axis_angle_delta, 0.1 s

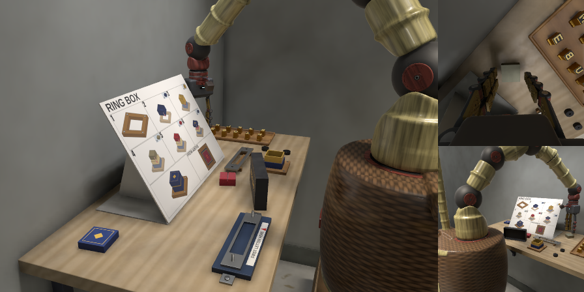R 659 -261 63, -1 0 -100, -61 -79 0, 57. Camera 170 827 444, 33 -88 -35, -93 -36 1

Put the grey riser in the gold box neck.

position: 0.0 0.1 -0.2; rotation: -0.44 -0.79 0.43 0.1
